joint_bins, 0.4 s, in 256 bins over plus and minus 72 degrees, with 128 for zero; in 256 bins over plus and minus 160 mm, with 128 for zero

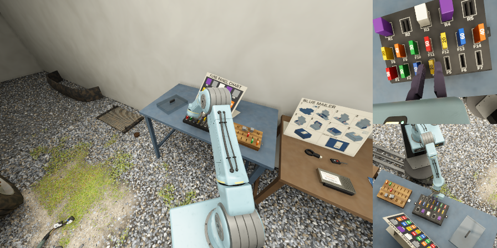R joints 5 52 6 86 -74 33 -93, 729 -83 76, 43 -38 -82, -67 -75 0, 19. Torso joints 540. Base. Head -12 43. Camera 21 168 713, 72 -15 -68, -20 -98 0

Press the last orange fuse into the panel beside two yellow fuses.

134 117 122 145 123 115 137 66 128 128 128 128 128 128
